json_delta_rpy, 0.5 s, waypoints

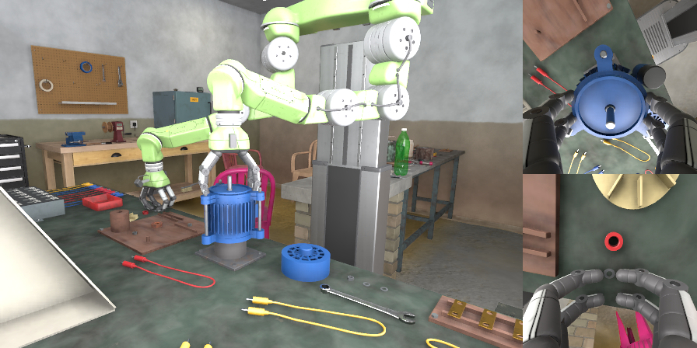R 418 -479 -1, -8 -2 -100, 26 -96 0, 15, tips 18 -15 131, 18 16 130, -18 16 131, -18 -15 131. L 523 -2 171, 0 0 -100, -84 53 0, 98, tips 18 57 148, 18 -56 147, -18 -57 147, -18 58 148. Base. Camera 1076 573 356, -75 -64 -18, -65 76 1

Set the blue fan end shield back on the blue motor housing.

{"right": {"position": {"x": 0.2, "y": 0.0, "z": -0.1}, "thumb": {"thumb_x": 0.0, "thumb_y": 0.3, "thumb_z": -0.4}, "index": {"index_x": 0.0, "index_y": 0.2, "index_z": 0.1}, "middle": {"middle_x": 0.0, "middle_y": -0.7, "middle_z": -0.4}, "ring": {"ring_x": 0.0, "ring_y": 0.7, "ring_z": -0.4}}, "left": {"position": {"x": 0.0, "y": -0.2, "z": -14.2}, "rotation": {"roll": 0.0, "pitch": 0.1, "yaw": 0.0}, "grip": 0.66, "thumb": {"thumb_x": 0.0, "thumb_y": -37.9, "thumb_z": -2.1}, "index": {"index_x": 0.0, "index_y": 59.1, "index_z": -12.0}, "middle": {"middle_x": 5.0, "middle_y": 59.1, "middle_z": -12.0}, "ring": {"ring_x": 0.0, "ring_y": -59.9, "ring_z": -12.1}}, "base": {"forward": 0.2, "left": 0.1, "turn_left": 0.0}}
